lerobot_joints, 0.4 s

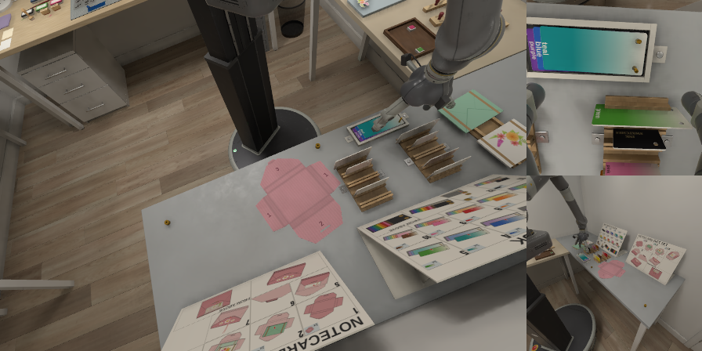R joints -4 55 -9 102 12 36 -85, 567 -12 887, -9 7 -99, 56 83 0, 143, tips 0 -84 176, 30 125 157, 0 82 178, -30 125 157. Torso joints 925. Base. Camera 562 -574 1516, -35 26 -90, 81 57 -16
{"j1.pos": -3.6, "j2.pos": 54.7, "j3.pos": -8.6, "j4.pos": 101.6, "j5.pos": 11.7, "j6.pos": 36.4, "j7.pos": -85.5, "grip.pos": 94, "thumb_x.pos": 0.0, "thumb_y.pos": -84.2, "thumb_z.pos": 175.8, "index_x.pos": 30.3, "index_y.pos": 124.9, "index_z.pos": 156.8, "middle_x.pos": 0.0, "middle_y.pos": 82.4, "middle_z.pos": 178.1, "ring_x.pos": -30.3, "ring_y.pos": 125.0, "ring_z.pos": 156.5, "t1.pos": 924.5, "forward.pos": 0.0, "left.pos": 0.0, "turn_left.pos": 0.0}

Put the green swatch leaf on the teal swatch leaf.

{"j1.pos": -15.7, "j2.pos": 51.5, "j3.pos": -15.0, "j4.pos": 108.1, "j5.pos": 16.3, "j6.pos": 16.7, "j7.pos": -73.0, "grip.pos": 95, "thumb_x.pos": 0.0, "thumb_y.pos": -85.1, "thumb_z.pos": 175.7, "index_x.pos": 30.3, "index_y.pos": 125.0, "index_z.pos": 157.1, "middle_x.pos": 0.0, "middle_y.pos": 82.3, "middle_z.pos": 178.2, "ring_x.pos": -30.3, "ring_y.pos": 125.1, "ring_z.pos": 156.4, "t1.pos": 924.5, "forward.pos": 0.2, "left.pos": 0.0, "turn_left.pos": 0.0}
